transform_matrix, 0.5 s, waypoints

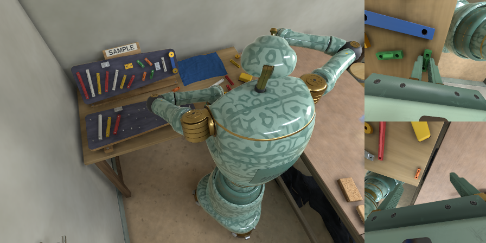R 389 -311 175, 1 1 -100, 56 -83 0, 110. L 303 56 14, 0 -1 -100, -100 9 0, 14. Base. Camera -357 405 1120, 53 -14 -84, -32 -94 -5
right matrix: 0.827 0.562 0.010 0.389 0.562 -0.827 0.006 -0.311 0.012 0.000 -1.000 0.175; gripper: 0.110
left matrix: -0.085 -0.996 -0.004 0.303 -0.996 0.085 -0.006 0.056 0.007 0.003 -1.000 0.014; gripper: 0.014
base: 0.000 0.000 0.000

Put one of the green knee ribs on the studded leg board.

left matrix: -0.086 -0.996 -0.003 0.304 -0.996 0.086 -0.007 0.056 0.007 0.002 -1.000 0.041; gripper: 0.000
